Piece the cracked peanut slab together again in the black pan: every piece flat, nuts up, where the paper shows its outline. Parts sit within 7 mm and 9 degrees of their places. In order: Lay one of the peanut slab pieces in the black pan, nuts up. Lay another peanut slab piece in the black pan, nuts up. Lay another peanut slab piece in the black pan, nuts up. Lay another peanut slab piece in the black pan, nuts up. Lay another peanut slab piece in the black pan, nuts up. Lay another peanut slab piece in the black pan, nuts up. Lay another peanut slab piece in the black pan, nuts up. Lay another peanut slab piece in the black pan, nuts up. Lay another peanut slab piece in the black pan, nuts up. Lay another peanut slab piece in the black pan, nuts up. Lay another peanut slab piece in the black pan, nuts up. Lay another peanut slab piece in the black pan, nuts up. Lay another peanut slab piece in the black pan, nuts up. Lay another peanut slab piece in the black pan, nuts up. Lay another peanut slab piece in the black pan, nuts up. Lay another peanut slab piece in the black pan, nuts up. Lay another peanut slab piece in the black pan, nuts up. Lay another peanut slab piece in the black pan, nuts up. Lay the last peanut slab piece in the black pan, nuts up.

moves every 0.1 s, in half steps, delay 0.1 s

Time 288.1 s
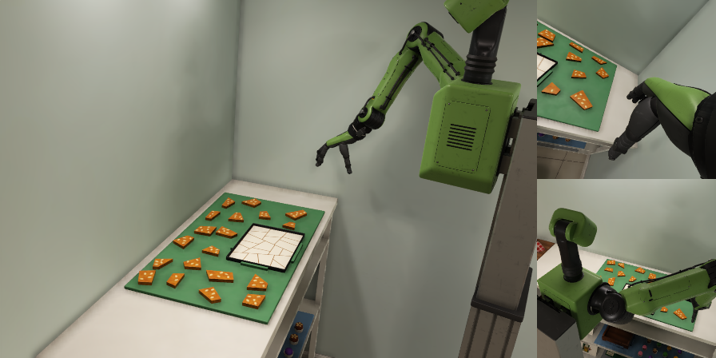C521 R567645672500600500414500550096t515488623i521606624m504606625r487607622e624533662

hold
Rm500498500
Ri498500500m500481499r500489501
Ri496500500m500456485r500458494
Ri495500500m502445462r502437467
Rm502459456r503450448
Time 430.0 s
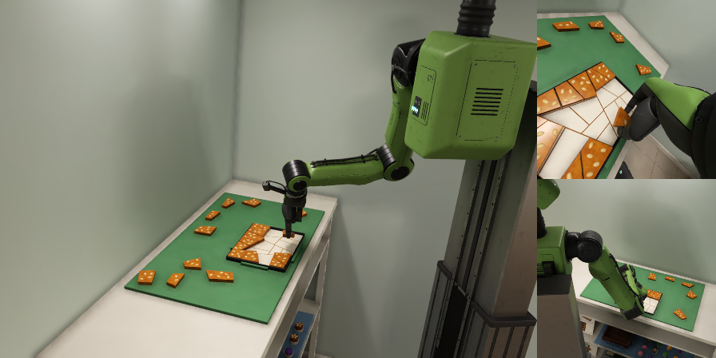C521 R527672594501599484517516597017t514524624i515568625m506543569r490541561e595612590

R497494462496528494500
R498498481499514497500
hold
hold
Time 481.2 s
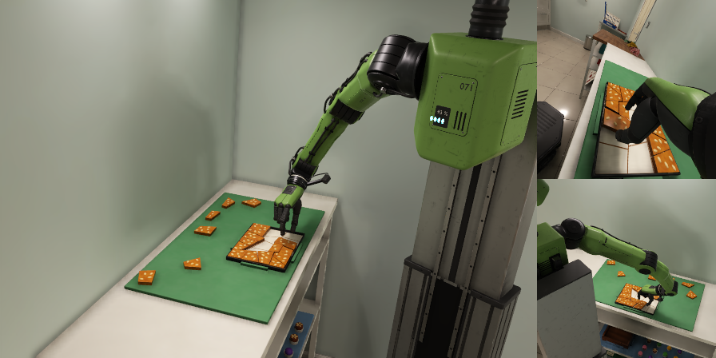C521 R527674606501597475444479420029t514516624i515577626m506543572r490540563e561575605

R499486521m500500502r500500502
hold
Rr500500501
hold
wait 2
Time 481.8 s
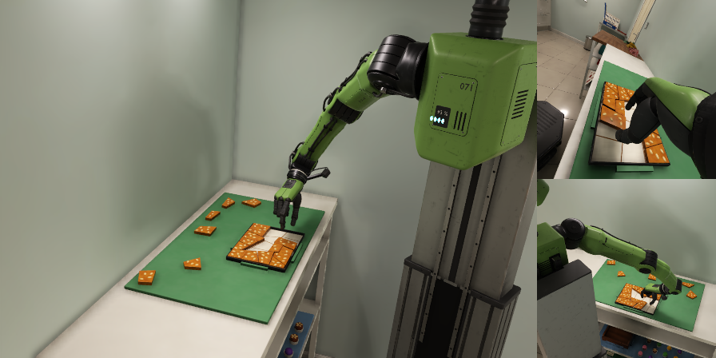C521 R527672609500597474444479420029t514516624i515577626m506543574r490540566e560575605

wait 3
R493508508512502496500
R483518515522504491500
R479520517529506490500
R481520516527506491500
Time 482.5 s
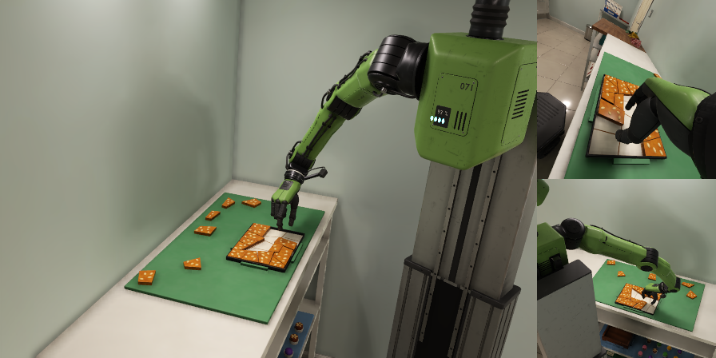C521 R524675612505599488441493420029t514516624i515578626m506543574r490540566e558571607

R488524513524508495500
R494530510522508500500
R499530507515508504500
R501524502507508505500
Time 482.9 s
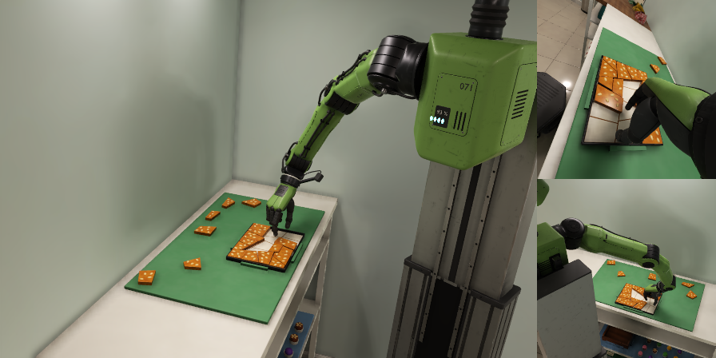C521 R523680614507600502437506423029t514516624i515578626m506543574r490540566e557569608

R504514498504504503500
R505506497
R505500497
R507500496
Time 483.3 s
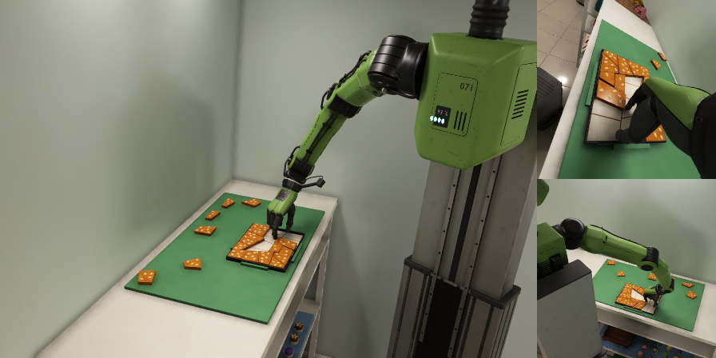C521 R523683614505600504435506424029t514516624i515578626m506543574r490540566e559571607

R506500499500500500500
hold
R502500499
R500500500499498498500
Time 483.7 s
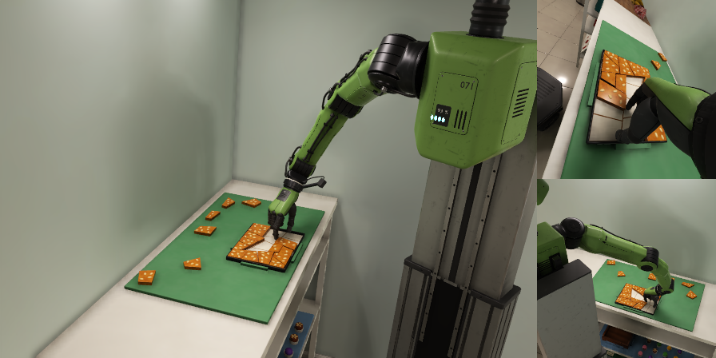C521 R524683614505600504435506424030t514516624i515578626m506543574r490540566e560571607

R500496500
R498490501498498496500t501500500
R497474499495498494500
R499462498490498489500
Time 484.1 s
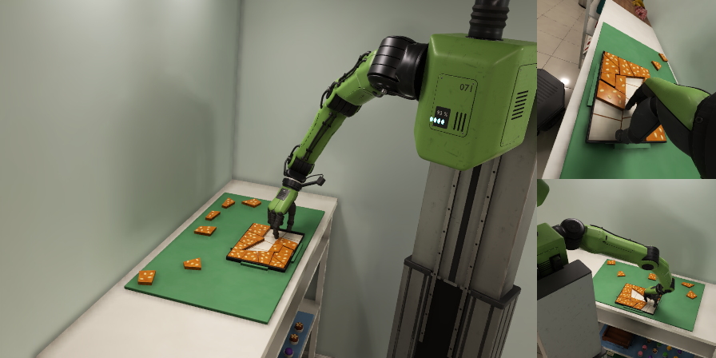C521 R524680614508600501436506423029t515516624i515578626m506543574r490540566e558569608

R501456502485500488500
R501458502484500490500
R500474500490500494500
R499490498
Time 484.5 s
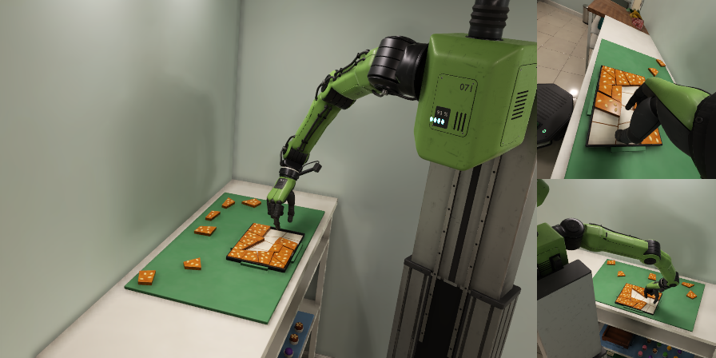C521 R524673614515598492437503422029t515516624i515578626m506543574r490540566e554565609

hold
hold
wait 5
B500500505
B500500517
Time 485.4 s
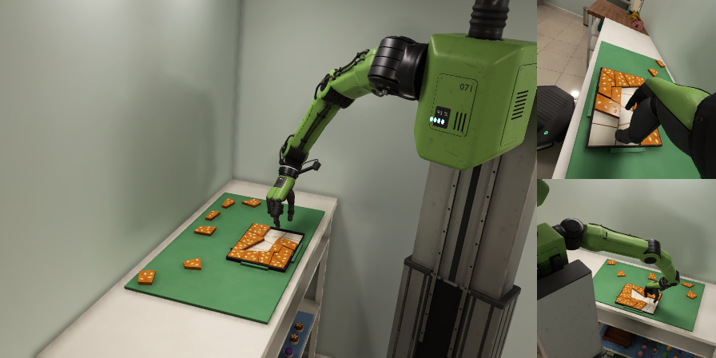C521 R524672614516598492437503422029t515516624i515578626m506543574r490540566e554565608

R500498500 B500500534
R498498496 B500500549
B500500561
R499498496 B500500567
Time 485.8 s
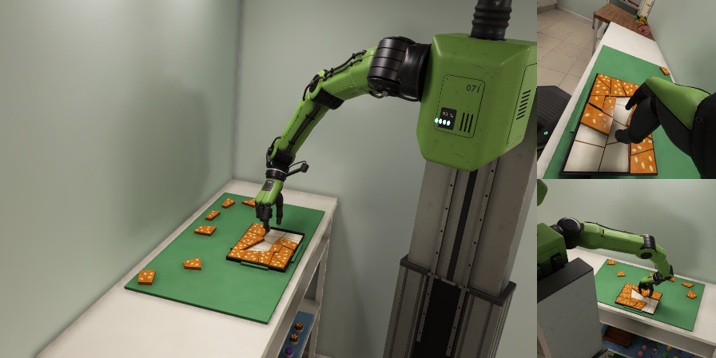C521 R511672601517598494448503414029t515516624i515578626m506543574r490540566e541565600

B500500566
B500500560
R502500502500498500500 B500500550
B500500537
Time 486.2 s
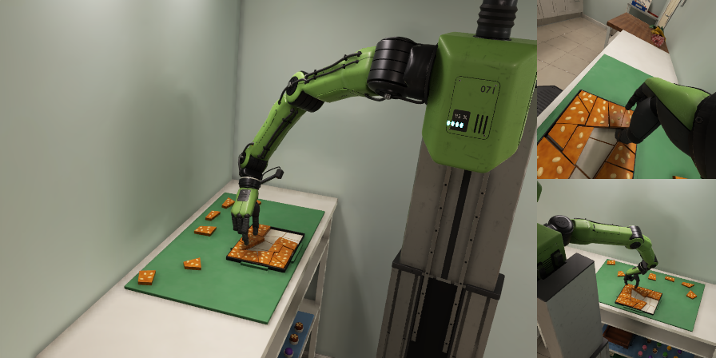C521 R496672580517598497465503406029t515516624i515578626m506543574r490540566e527565585

R500500502500500500500 B500500519
hold
R502500504
hold
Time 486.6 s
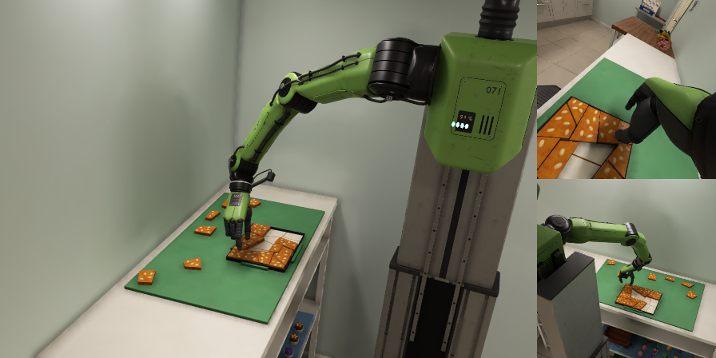C521 R494672576517598498468503405029t515516624i515578626m506543574r490540566e524565582

hold
hold
R493500495500498502500t500499501i500501500
R460496480499492510500t500490501i500509500
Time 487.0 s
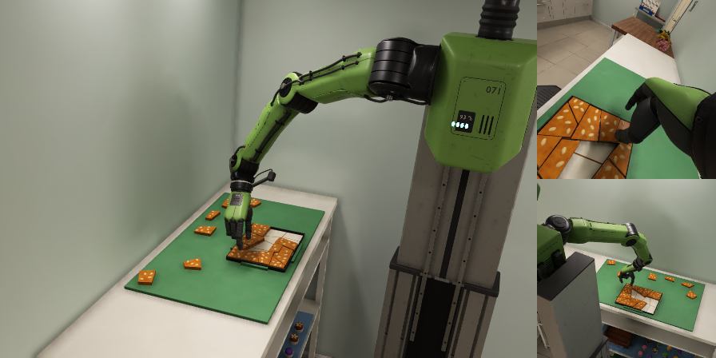C521 R494672576517599498469503405030t515516624i515578626m506543574r490540566e524565582

R423492462500486518500t500488500i500511500
R404488450501482524500
R402486449501482526500
R406482450499484526500
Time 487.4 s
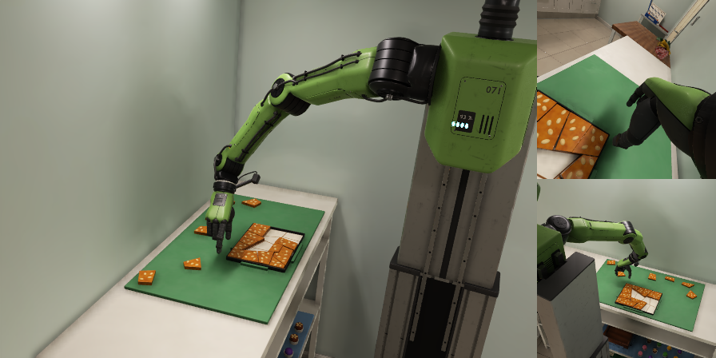C521 R475670567501600499480499402046t515505624i515588626m506543574r490540566e517566576

R410480450499484528500i500501500
R410478450501486530500
R410476450501486530500
R410472450502486532500
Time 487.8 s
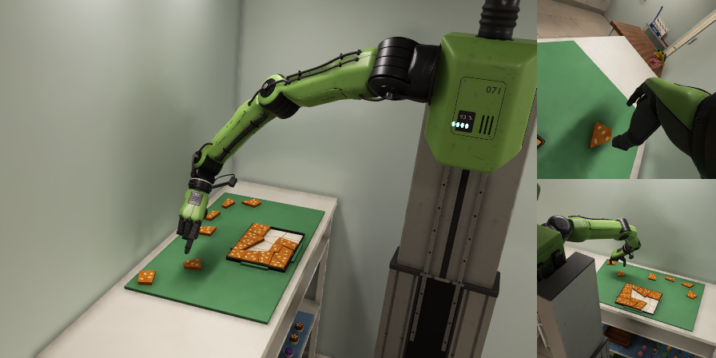C521 R457665558482598498490497401048t515504624i515589626m506543574r490540566e512566571

R410470448502488534500
R414468447502488534500
R422466450502490532500
R452478469502494520500
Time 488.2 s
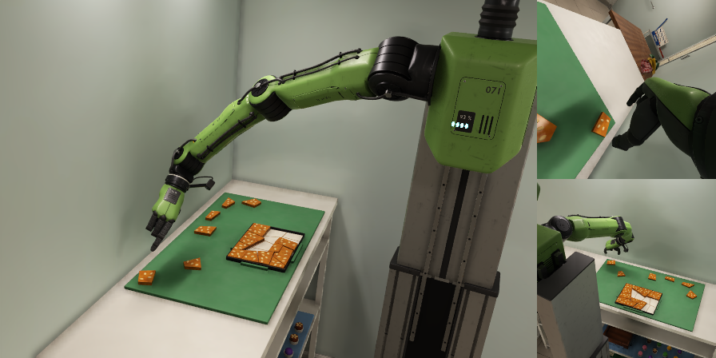C521 R435657545457590497502497400048t515504624i515589626m506543574r490540566e505566564

R483492490
hold
hold
hold
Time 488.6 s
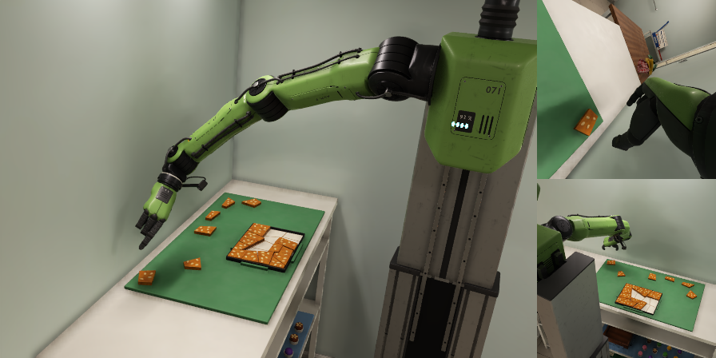C521 R432656544454589497503498400048t515504624i515589626m506543574r490540566e505566563

hold
R500504500
R500516500e500518500
R500532500e500534500
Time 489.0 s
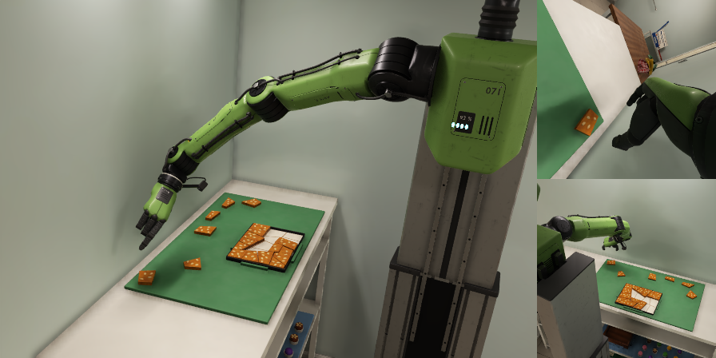C521 R432658544454589497503498400048t515504624i515589626m506543574r490540566e505568563

R500546500e502546500
R500554500e504552502
R498554500e504552502
R498550500e502548500
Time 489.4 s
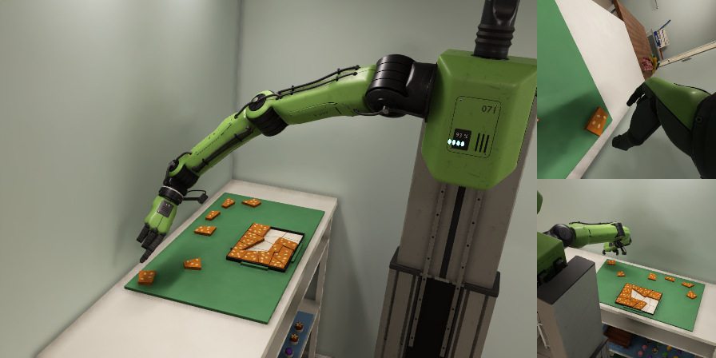C521 R433669544453588497502498400048t515504624i515589626m506543574r490540566e505578564

R498538498e498540498
R498520498e496526498
hold
hold
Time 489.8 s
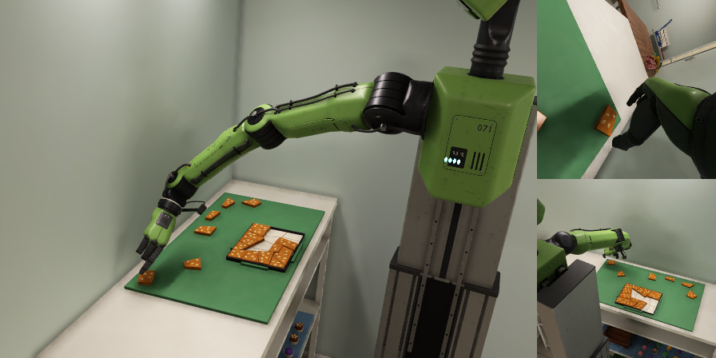C521 R432674544454589497503498400048t515504624i515589626m506543574r490540566e504584563

hold
hold
hold
hold
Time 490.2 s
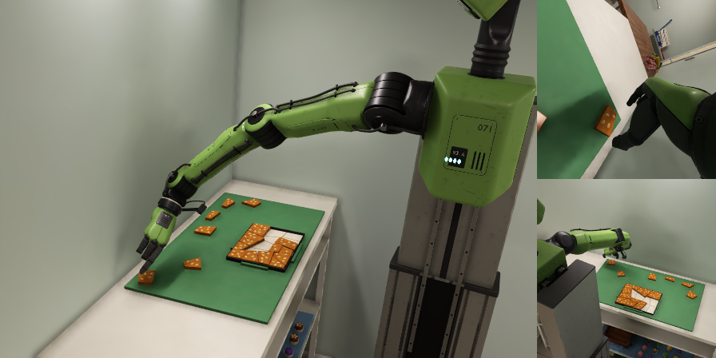C521 R432674544454589497503498400048t515504624i515589626m506543574r490540566e505584563

hold
R502500500
hold
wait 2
R502528502499504512500
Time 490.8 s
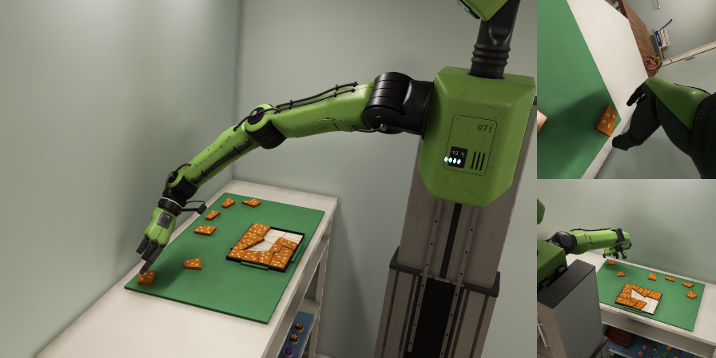C521 R432674544454589497503498400048t515504624i515589626m506543574r490540566e505584563

R504554502500506522500t500503500i500497500
R506554499502506520500t500505500r500500499
R504538498502504514500t500502500i500498500r500501500
R502520498501502508500t500504500i500498500
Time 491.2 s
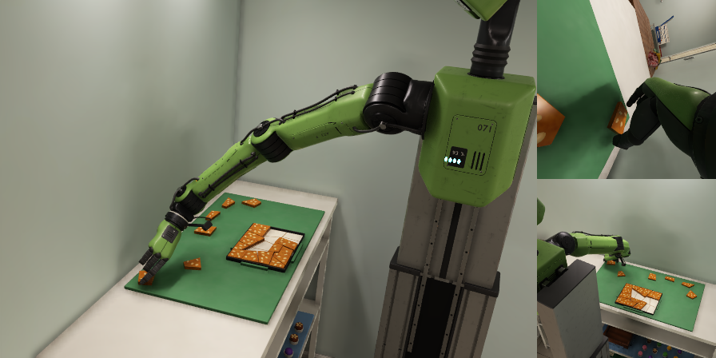C521 R433684544443582499499499400043t515507624i515587626m506543574r490540565e510594562

Rt500499500i500500499r500500501
hold
Rt501504500i500497500
Rt501506500i500493500
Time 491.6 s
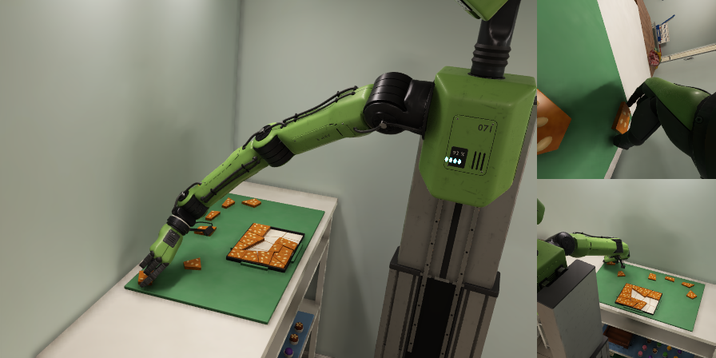C521 R433685544442581500499499400043t514507624i515586625m506543574r490540566e510595562

hold
Rt501505500i500495500
Rt501505500i500495500
Ri500495500
Rt502503500i501497500r500500499
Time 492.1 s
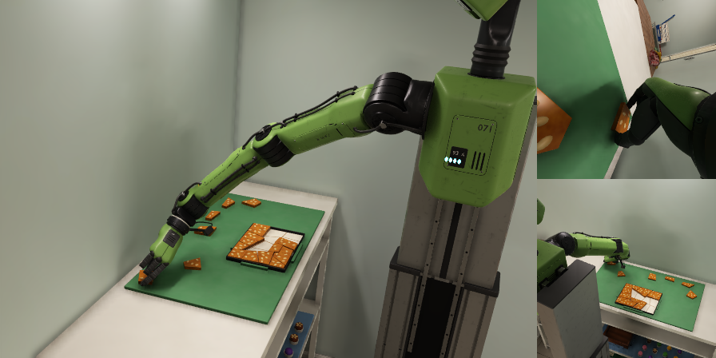C521 R433685544442581500499499400036t513510624i515579625m506543574r490540566e510595562

Rt502505500i501496500m500500497r500500497
R500496500t502506500i501495500
R498478500499498492500m500500497r500500497
R498458500498496484500i500495500m500500497r500500497
R498448500498494480500
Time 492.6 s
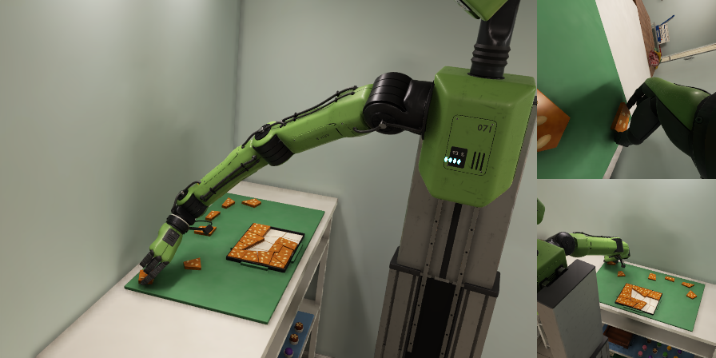C521 R432682544445583499500499400035t515511624i515579625m506543571r490540563e508590563

R500452500498494482500
R500470498499498488500t499505500m500501498r500501498
hold
R500498500500500500500
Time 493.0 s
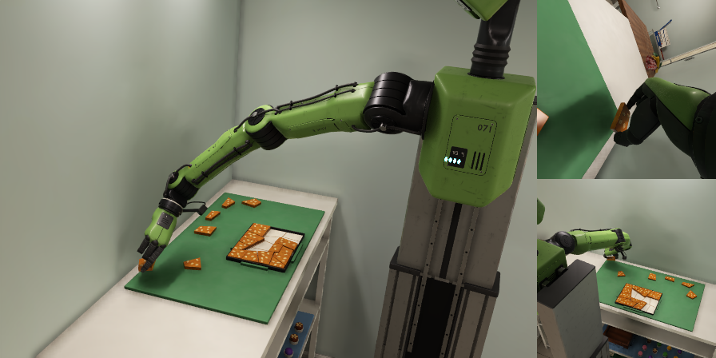C521 R432674544455589497502497400035t515511624i515579626m506544568r490541560e505584563

hold
hold
B500500493
B500500481
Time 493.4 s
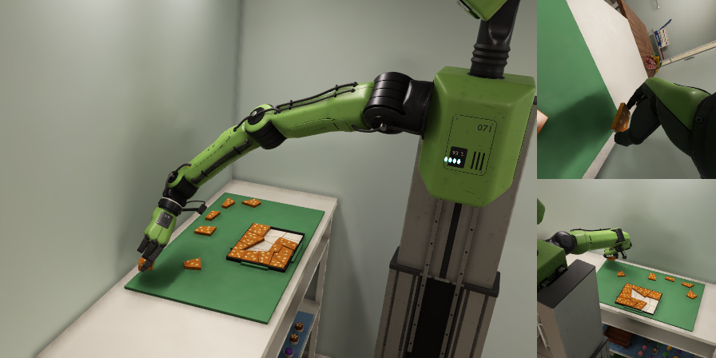C521 R433674545454589497502497400035t514512624i515579626m506544567r490541559e505584564

R502500502 B500500467
B500500455
R503500506 B500500444
B500500436
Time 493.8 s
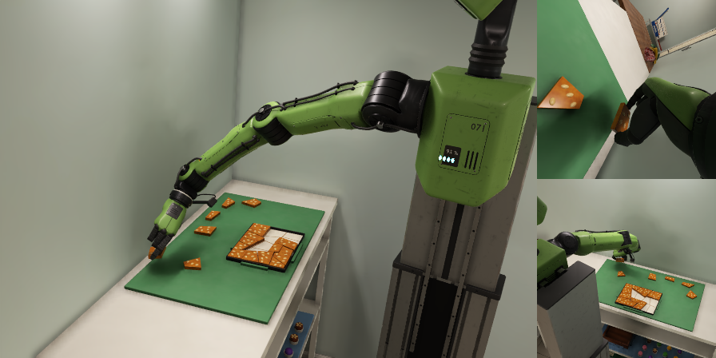C521 R438674568454589503489497401035t514512624i515579626m506544567r490541559e512584577

B500500430
R500498500 B500500427
B500500425
B500500426
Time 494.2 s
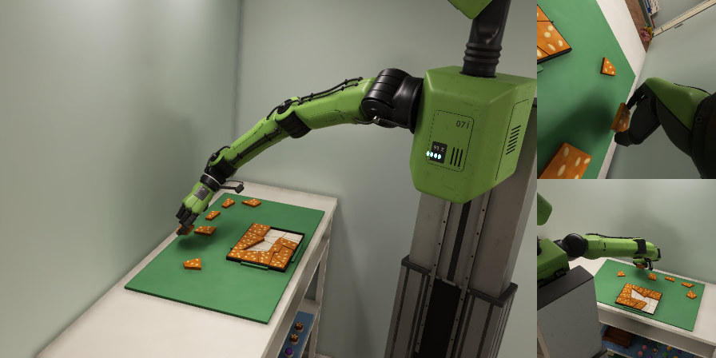C521 R455674605456589513468497405035t514512624i515579626m506544567r490541559e529584598

B500500430
B500500437
B500500445
B500500455
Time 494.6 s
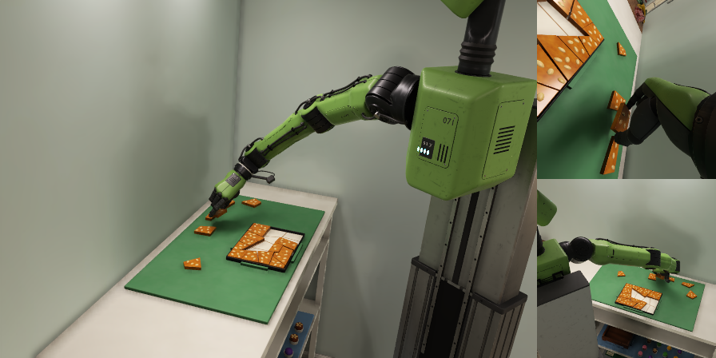C521 R476674634459589521450497413035t514512624i515579626m506544567r490541559e547584613

B500500468
R497500497 B500500481
hold
R498498494
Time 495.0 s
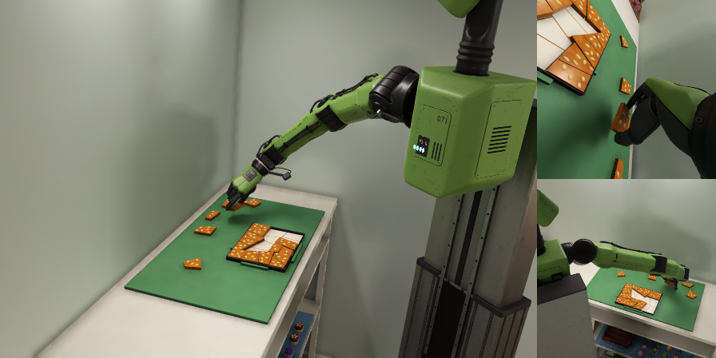C521 R484674643461589523444497417035t514512624i515579626m506544567r490541559e554584617

Rt499505500i501494500
hold
hold
R482498500505512493500
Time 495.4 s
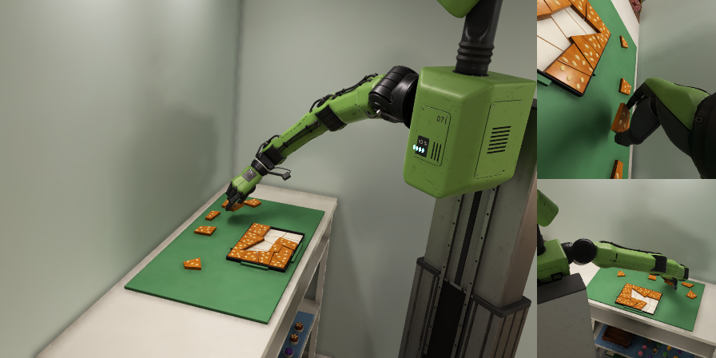C521 R483674642461589523445497417035t513511624i515578626m506544567r490541559e554584617

R463496498511524488500
R459496493512528489500
R464496492513530491500
R471496491513530494500
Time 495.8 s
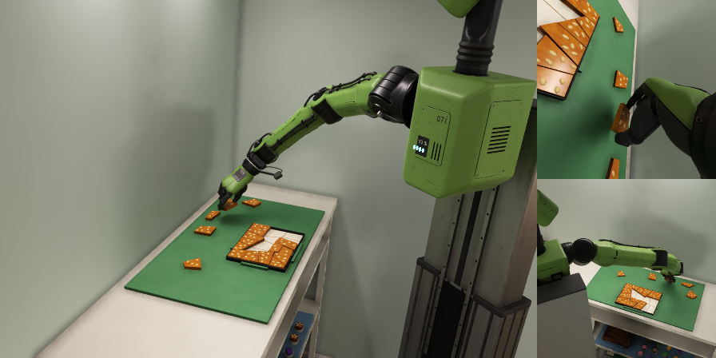C521 R476674642474589537429509430035t513511624i515578626m506544567r490541559e549577618

R479496489512530495500
R487498488513530497500
R492498485513530499500
R501500483513528502500
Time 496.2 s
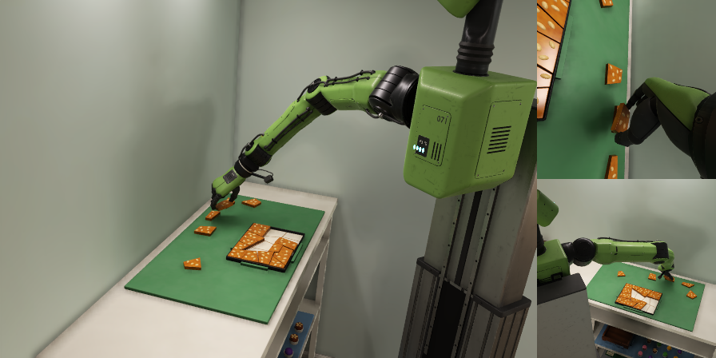C521 R473673640485586549417516446035t513511624i515578626m506544567r490541559e546573618

R508500482513528502500
R518500481511528504500
R525500480512528505500
R534500478511528506500
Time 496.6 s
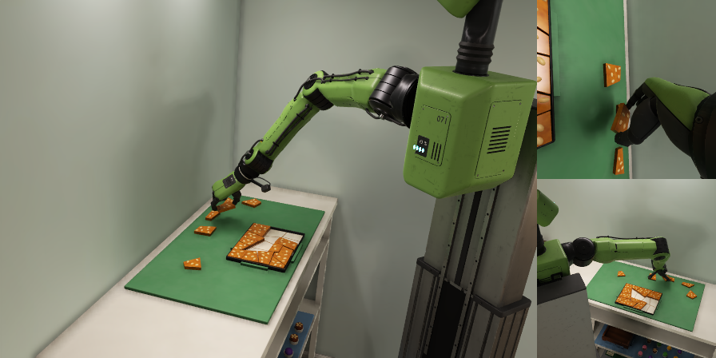C521 R477673636495580559406517469035t513511624i515578626m506544567r490541559e543569617

R543500476511528506500
R554500473508530506500t501506500i500495499
R567500473507530507500
R575500471507532507500
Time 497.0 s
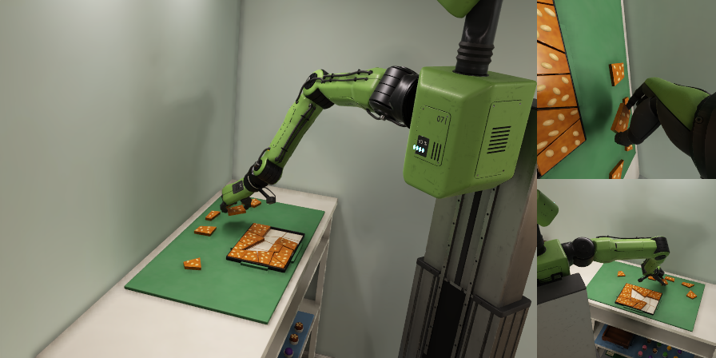C521 R486673631503577564402514489035t513511624i515578626m506544567r490541559e544568618

R587502468504532507500
R593502469502532506500
R598502469501532504500
R598500469501534504500
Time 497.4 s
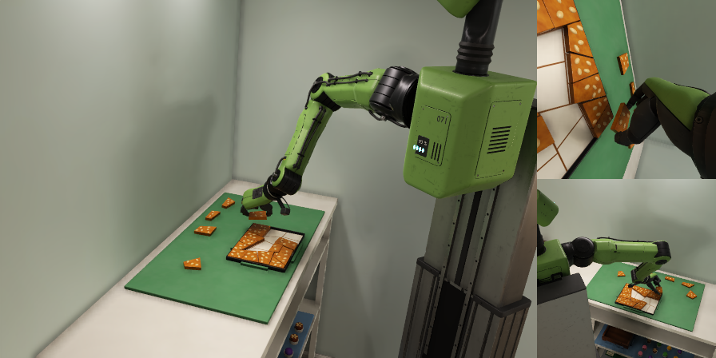C521 R508673623516576563402508516035t514512625i515578625m506544567r490541559e551571620

R597500468500534503500
R596498466497532503500
R590496469499530501500
R554496482500520500500
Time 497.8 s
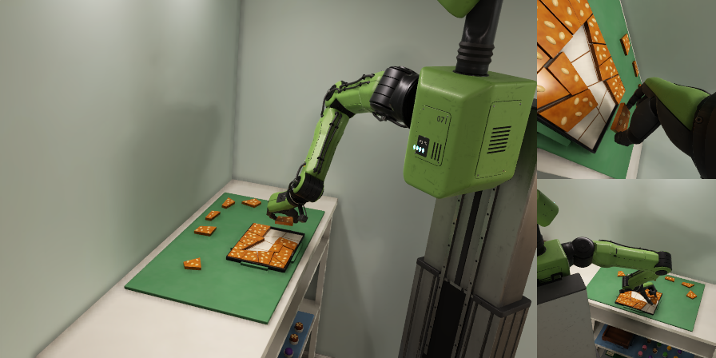C521 R529672616529577557408506539035t514512625i515578625m506544567r490541559e563577621

R517500493
R501502499
hold
hold
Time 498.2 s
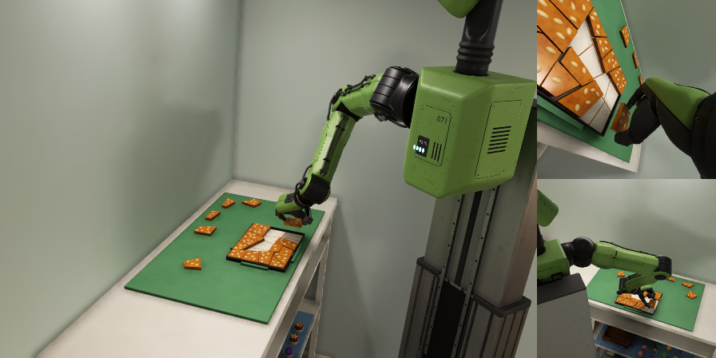C521 R531672616531577556409506542035t514512625i515578625m506544567r490541559e565578621

hold
hold
hold
hold
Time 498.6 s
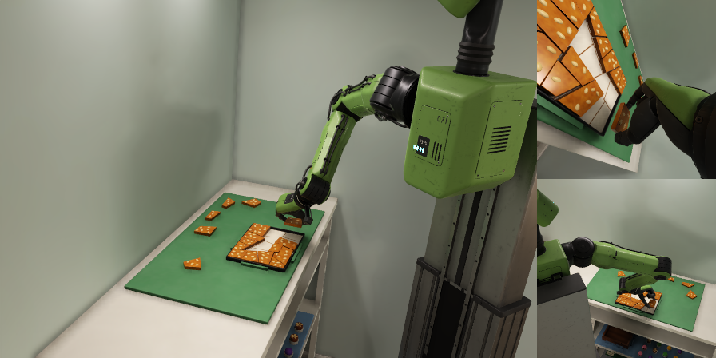C521 R531672616531577556409506542035t514512625i515578625m506544567r490541559e566578621

R497526500494504500500
R497550500489508499500
R499550499490506498500
R500534497493502498500
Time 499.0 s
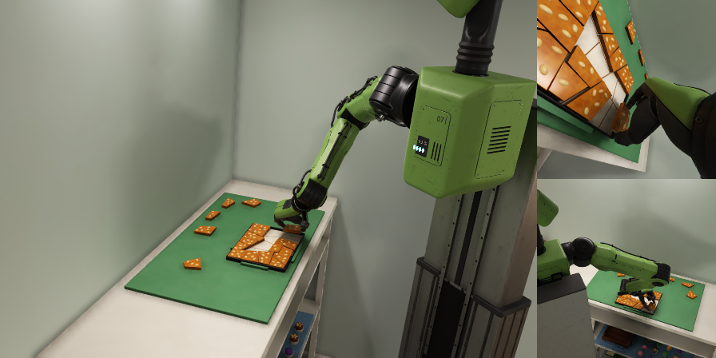C521 R531680615534579550411509545035t514512625i515578625m506544567r490541559e572586619

R501518499496500498500
R506506500
R504500502
R503500500499500501500
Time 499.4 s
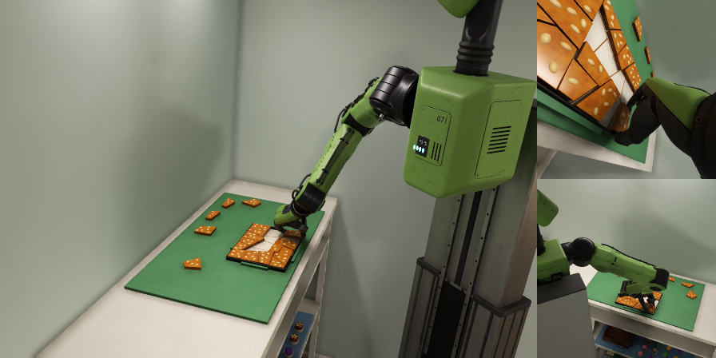C521 R532683615535580549411511545035t514512625i515578625m506544567r490541559e573587619

hold
R500500500
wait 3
R501500501
hold
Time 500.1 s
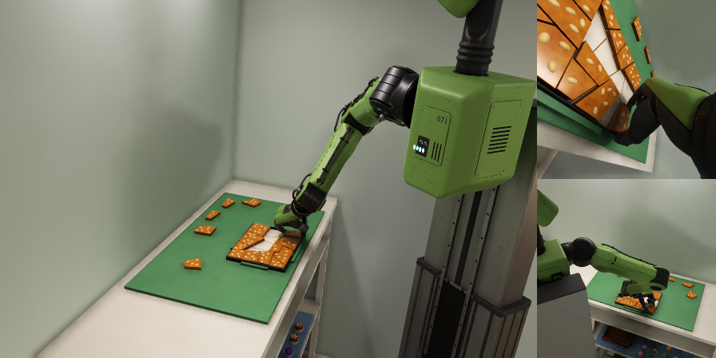C521 R532683615534581548411511545035t514512625i515578625m506544567r490541559e573587619

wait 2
Rt500502500i500497500
R501498499t500499500i500499500
Rt500499500i500502500
R500496500t500497500i500503500
